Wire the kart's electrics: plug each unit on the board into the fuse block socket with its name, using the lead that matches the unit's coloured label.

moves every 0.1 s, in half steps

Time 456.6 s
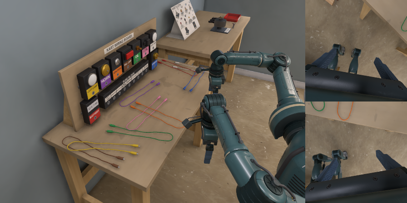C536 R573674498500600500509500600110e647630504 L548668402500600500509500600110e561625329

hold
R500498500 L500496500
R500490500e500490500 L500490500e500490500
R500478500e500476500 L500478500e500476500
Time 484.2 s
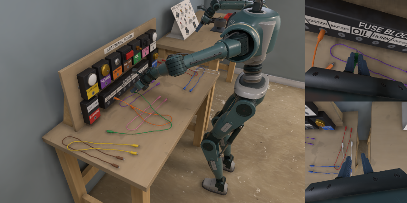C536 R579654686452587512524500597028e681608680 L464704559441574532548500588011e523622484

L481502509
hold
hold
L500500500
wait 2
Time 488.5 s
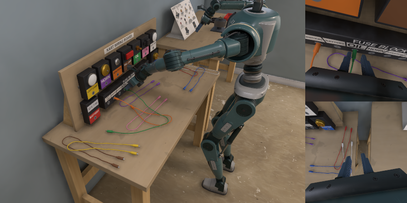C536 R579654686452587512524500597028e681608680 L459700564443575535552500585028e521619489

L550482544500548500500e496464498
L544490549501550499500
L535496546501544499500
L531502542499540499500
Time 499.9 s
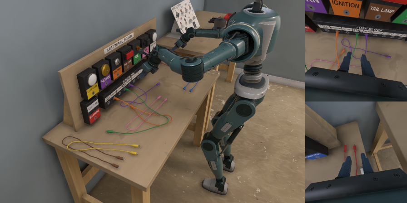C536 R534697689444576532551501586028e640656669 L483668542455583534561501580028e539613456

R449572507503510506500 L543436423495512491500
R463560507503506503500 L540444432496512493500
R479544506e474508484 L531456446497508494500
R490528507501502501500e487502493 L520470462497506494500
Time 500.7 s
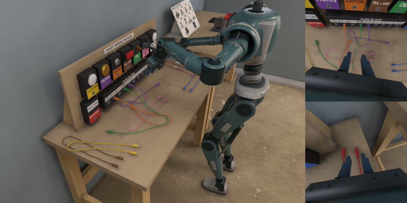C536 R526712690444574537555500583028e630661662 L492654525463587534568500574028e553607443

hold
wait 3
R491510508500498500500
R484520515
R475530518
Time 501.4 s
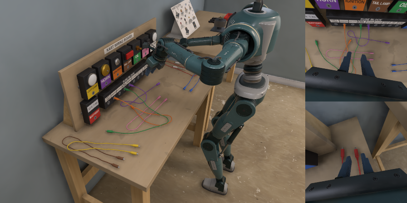C536 R524714692444574537555500584028e628660662 L492654525463587534567500574028e553608443

R473534518499498499500
R477530513
R486520511
R494510505
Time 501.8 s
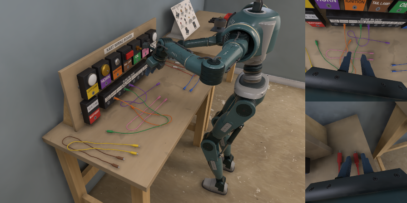C536 R520719695444574536554500584028e621660659 L492654525463587534567500574028e553608443

hold
hold
R499504501500500500472
hold
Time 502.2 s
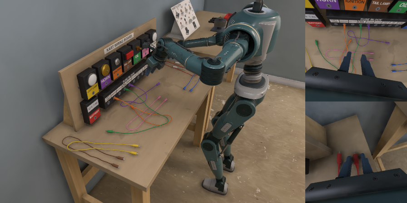C536 R520719696444574536554500584022e621660659 L492654525463587534568500574028e553607443

R499504499500500500500
hold
hold
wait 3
R500496500
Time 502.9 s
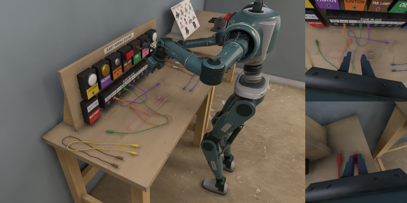C536 R519719696444574536554500584012e621660659 L492654525463587534567500574028e553608443

R499488499
R500470497
R500456489
R502452468
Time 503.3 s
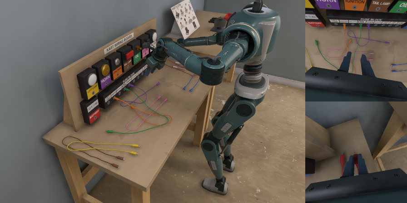C536 R519714695444574536554500584012e622659660 L492654525463587534567500574028e553608443

R503456445500498500500
R502464421
R500470404500498500500
R499474391500498500500e499516482
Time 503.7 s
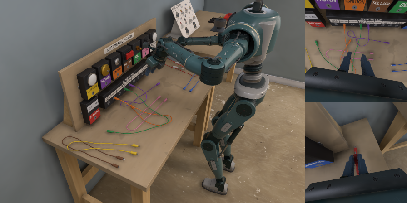C536 R519706679443574535553500585012e625662659 L492654525463587534567500574028e553608443

R499474388500496500500e495514480
R502478388e489518474
R501482387500496500500
R501484387
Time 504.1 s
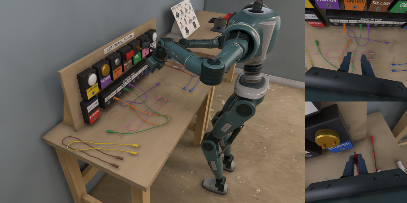C536 R519702656442574534551500586012e623665654 L492654525463587534567500574028e553608443

R501486387500498500500
R501488387497498500500
R501488387497496500500
R500490398500496500500e473510457
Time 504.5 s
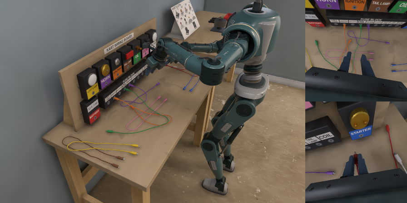C536 R518699632442575532549501587012e618670644 L492654525463587534567500574028e553608443

R501492414e474506461
R500494439500498500500
R501498460
R499500482
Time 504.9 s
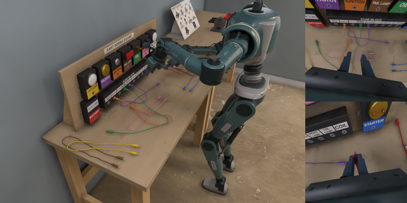C536 R518698618441574532547500588012e614671637 L492654525463587534567500574028e553608443

hold
hold
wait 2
B500503500
B500507500
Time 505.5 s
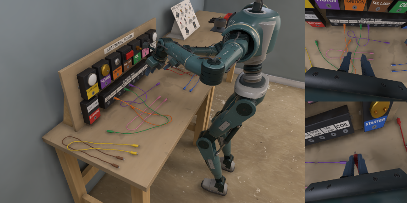C536 R518698617441574531547500588012e614671636 L492654525463587534567500574028e553608443

B500511500
B500514500
B500518500
B500521500
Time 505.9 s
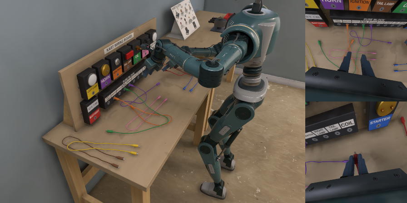C536 R515698612441574531547500588012e611671631 L489654520463587534567500574028e550608438

B501524500
B501527500
B500530500
B500532501
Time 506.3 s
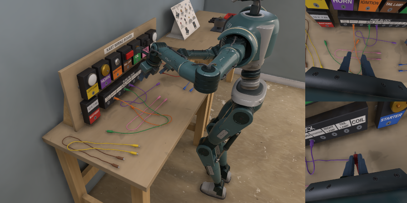C536 R510698602441575531547500588012e606671622 L484654510463587534567500574028e545608428

B500534501
B501536500
R500500500 B501538500
B501539500
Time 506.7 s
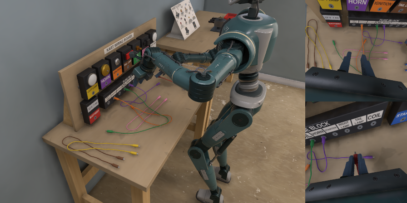C536 R503698589441574531547500588012e598671609 L477654497463587534567500574028e538608415

B500540501
B500540500
B500540500
B501540500
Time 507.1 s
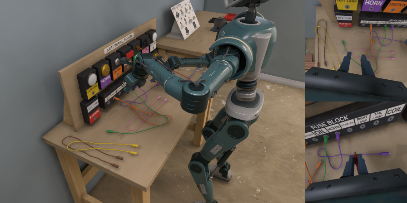C536 R495698574441574531547500588012e590671594 L469654482463587534567500574028e530608400

L500500500 B501541501
B500540501
B500538500
B500536500
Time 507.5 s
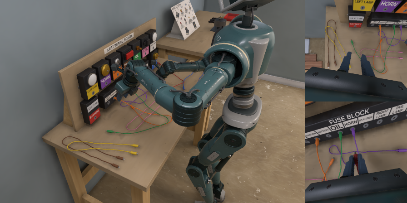C536 R487698559441574531547500588012e582671579 L461654467463587534567500574028e522608385

B501535500
B500533500
B500530500
B500528500
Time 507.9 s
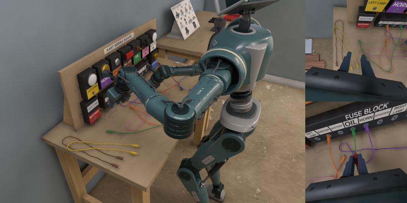C536 R480698547441574531547500588012e576671567 L455654455463587534567500574028e516608373

B501525500
B501522500
L500500500 B500519501
B500516501
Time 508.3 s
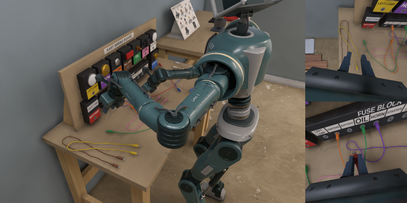C536 R476698539441575531547500588012e571671559 L450654446463587534567500574028e511608365

B500512500
B500508500
B500504500
hold
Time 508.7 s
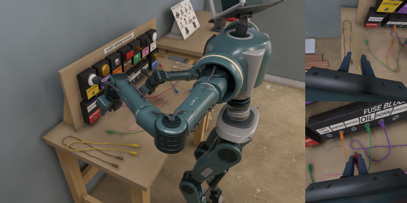C536 R474698535441574531547500588012e569671555 L448654443463587534567500574028e510608361

hold
hold
hold
hold
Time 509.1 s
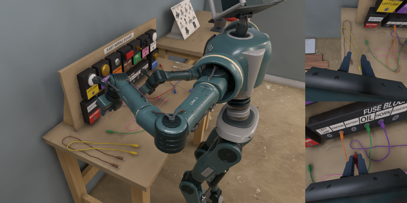C536 R474698535441574531547500588012e569671555 L448654443463587534567500574028e510608361

hold
hold
hold
hold
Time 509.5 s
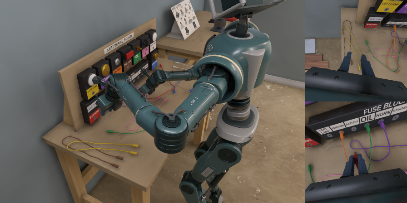C536 R474698535441574531547500588012e569671555 L448654443463587534567500574028e510608361

hold
R493502507
R484508512
R470516520
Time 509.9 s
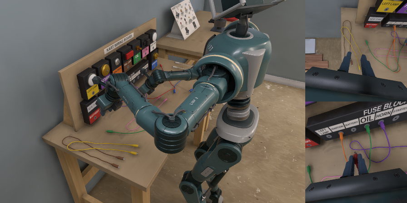C536 R472699536441575531547500588012e569670555 L448654443463587534567500574028e510608361

R460524527
R451530532
R450532531
R454522524
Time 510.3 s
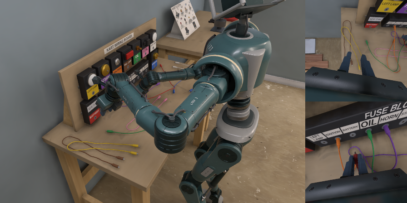C536 R463704543441575531547500588012e564668554 L448654443463587533567500574028e510608361

R463514519
R473504512
R484502507
R493500504
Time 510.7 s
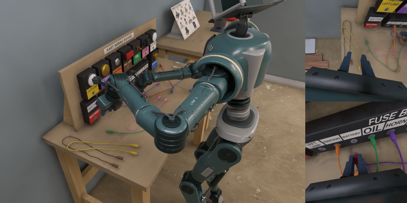C536 R457706546441574531547500588012e560666553 L448654443463587533567500574028e510608361

hold
hold
hold
hold
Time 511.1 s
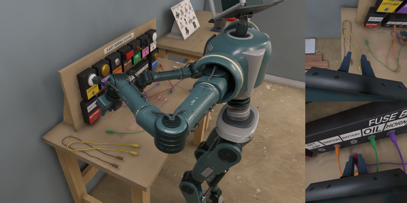C536 R457706546441574531547500588012e560666553 L448654443463587534567500574028e510608361

hold
hold
R500500497
hold
hold
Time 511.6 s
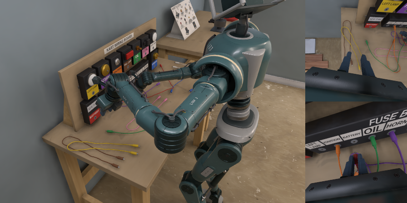C536 R457706546441574531547500588012e560666553 L448654443463587534567500574028e510608361

hold
hold
R494500505500502500500
R487500510
R478500512501500501500
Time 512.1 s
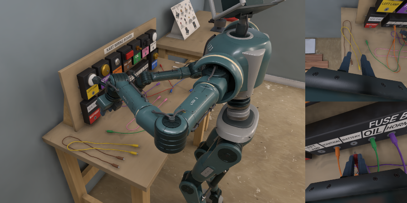C536 R455706547441574532548500588012e559665552 L448654443463587534567500574028e510608361

R476500515
R478500515
R484500509
hold
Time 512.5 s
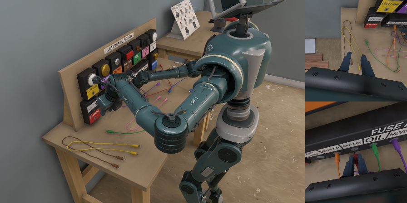C536 R451706550441574532548500588012e556663552 L448654443463587533567500574028e510608361

hold
R500498500
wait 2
R499500501
R494500503
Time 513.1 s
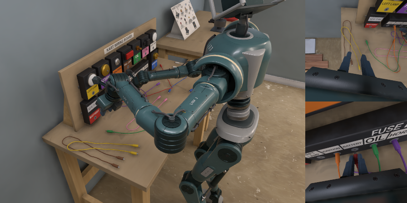C536 R451706550441574532548500588012e556663552 L448654443463587534567500574028e510608361

R489500505
R484500507
R481500509
R481500509501500501500
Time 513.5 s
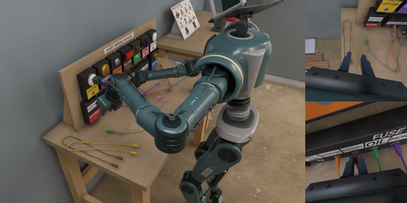C536 R449706551441574532548500588012e554661551 L448654443463587534567500574028e510608361

R479500509501500501500
R479500509
R483500508
hold
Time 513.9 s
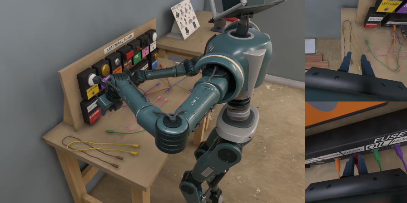C536 R448706552442575533548499588012e552660550 L449654443463586534567500574028e510608361

hold
R494500503
R501500499e508504512
R503500497
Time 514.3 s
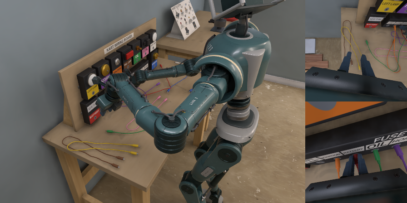C536 R448706552441574533548500588012e553660551 L448654443463587533567500574028e510608361

R503500497
hold
hold
R503500497500500500516
hold
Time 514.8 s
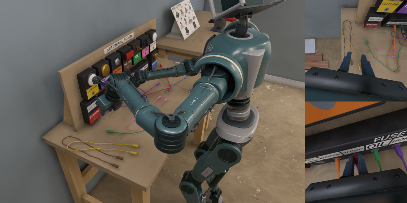C536 R448706552441573533548500588013e553660551 L448654443463587533567500574028e510608361

hold
hold
L500502500500502500500
R504496499 L498510504501508501500
